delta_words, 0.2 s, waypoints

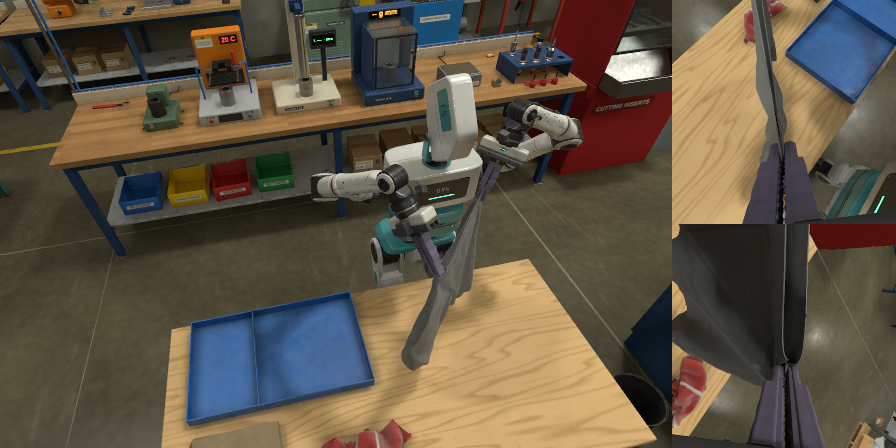R 220 825 652, 43 74 -51, 54 -67 -52, 4. L 400 827 936, -31 91 -28, -84 -12 53, 4. Base. Camera 1386, -3 70 71, 100 4 0

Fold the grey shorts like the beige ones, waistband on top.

R left 2 near 2 tipaway 0 open 2 L right 2 up 1 away 1 tipaway 0 open 1
